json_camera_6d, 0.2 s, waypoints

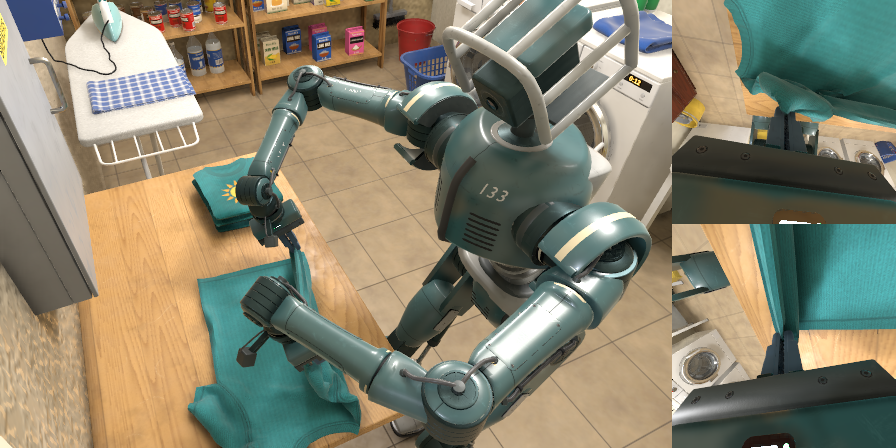R -101 52 1228, 34 58 74, -88 48 3, 4. L -33 235 923, 34 57 74, -35 -66 67, 3. Base. Camera 928, 0 -74 -68
{"right": {"position": [-0.101, 0.052, 1.228], "rotation": [0.335, 0.657, -0.675, -0.878, 0.478, 0.029], "gripper": 0.004}, "left": {"position": [-0.033, 0.235, 0.923], "rotation": [-0.873, 0.487, 0.029, -0.345, -0.659, 0.669], "gripper": 0.003}, "base": [0.000, 0.000, 0.000]}

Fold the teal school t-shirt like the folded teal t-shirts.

{"right": {"position": [-0.108, 0.056, 1.230], "rotation": [0.335, 0.659, -0.673, -0.861, 0.505, 0.065], "gripper": 0.005}, "left": {"position": [-0.049, 0.250, 0.926], "rotation": [-0.866, 0.498, 0.045, -0.345, -0.661, 0.666], "gripper": 0.005}, "base": [0.000, 0.000, 0.000]}
